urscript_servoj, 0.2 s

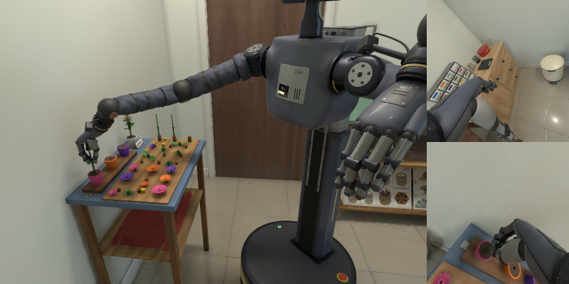R joints 66 31 -56 52 30 -73 60, 734 -379 119, 0 0 -100, 75 -66 0, 4, tips 15 37 125, 24 56 125, 6 56 126, -10 40 66, -22 39 59. L joints 17 74 24 117 78 -99 21, 423 441 360, 0 0 -100, -100 0 0, 96, tips 15 12 123, 21 -106 124, 4 -106 125, -13 -107 122, -28 -104 102. Torso joints 674. Base. Camera 803 624 588, -46 -78 -43, -85 53 -5
servoj([1.1542, 0.5414, -0.9798, 0.9108, 0.5213, -1.2685, 1.0469]) # right
rq_move(243) # right
set_thumb([0.015, 0.037, 0.125]) # right
set_index([0.024, 0.056, 0.125]) # right
set_middle([0.006, 0.056, 0.126]) # right
set_ring([-0.010, 0.040, 0.066]) # right
set_little([-0.022, 0.039, 0.059]) # right
servoj([0.2996, 1.2934, 0.4116, 2.0497, 1.3615, -1.7356, 0.3586]) # left
rq_move(0) # left
set_thumb([0.015, 0.012, 0.123]) # left
set_index([0.021, -0.106, 0.124]) # left
set_middle([0.004, -0.106, 0.125]) # left
set_ring([-0.013, -0.107, 0.122]) # left
set_little([-0.028, -0.104, 0.102]) # left
set_torso([0.674])
set_base([0.000, 0.000, 0.0000])

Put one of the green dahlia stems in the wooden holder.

servoj([1.1408, 0.5298, -0.9812, 0.8887, 0.5114, -1.2429, 1.0526]) # right
rq_move(238) # right
set_thumb([0.015, 0.035, 0.125]) # right
set_index([0.024, 0.058, 0.125]) # right
set_middle([0.006, 0.058, 0.125]) # right
set_ring([-0.010, 0.041, 0.066]) # right
